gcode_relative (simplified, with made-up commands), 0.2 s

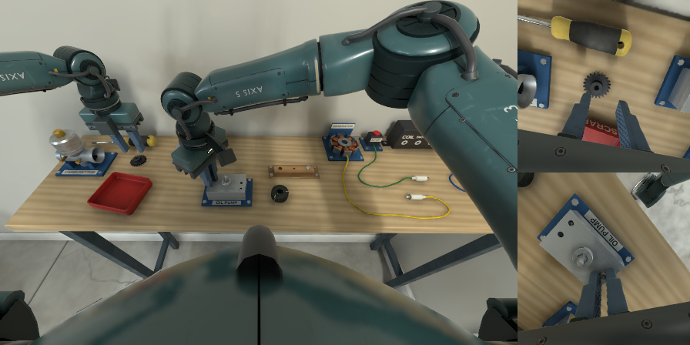R 404 115 957, 0 0 -100, -86 51 0, 9. L 510 341 961, -1 -1 -100, -1 -100 1, 34. Base. Head 0 50. Camera 106 0 1335, 64 0 -77, 0 -100 0

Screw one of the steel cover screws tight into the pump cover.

T1 G91 G1 X-0.1 Y0.0 Z-1.2 A0.1 B0.0 C-23.8 S0.0
